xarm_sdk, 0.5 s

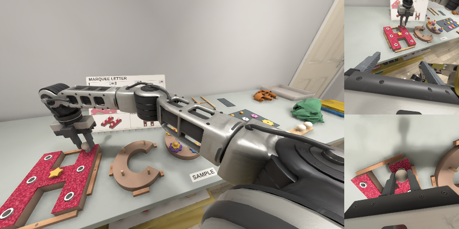R 575 -43 65, 0 0 -100, -58 -81 0, 31. L 348 326 221, 41 -72 -56, -87 -50 0, 110. Base. Head -44 32. Camera 105 -63 405, 61 -59 -52, -70 -72 0
right.set_servo_cartesian([575.2, -43.2, 65.2, 179.8, 0.0, -35.5])
right.set_gripper_position(241)
left.set_servo_cartesian([348.0, 326.4, 221.4, 179.9, -56.2, -60.1])
left.set_gripper_position(850)
base.move(0.0, 0.0, 0.0)
head.move(-44.1, 31.5)

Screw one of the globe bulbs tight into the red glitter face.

right.set_servo_cartesian([575.2, -43.2, 64.9, 179.9, -0.1, -97.9])
right.set_gripper_position(223)
head.move(-44.2, 31.5)
